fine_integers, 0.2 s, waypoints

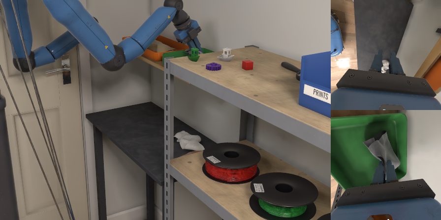R 689 -169 431, 51 0 -86, 86 0 51, 10. L 477 213 302, 42 0 -91, 91 1 42, 23. Base. Camera -366 -1725 899, 47 81 -36, 86 -50 0
68943,-16930,43144,19211,19169,5280,990,47711,21253,30171,19727,19869,4416,2272,0,0,0

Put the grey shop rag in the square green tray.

68280,-16997,42510,19241,19194,5244,811,47643,21314,30136,19724,19868,4421,2272,-22,-1,0
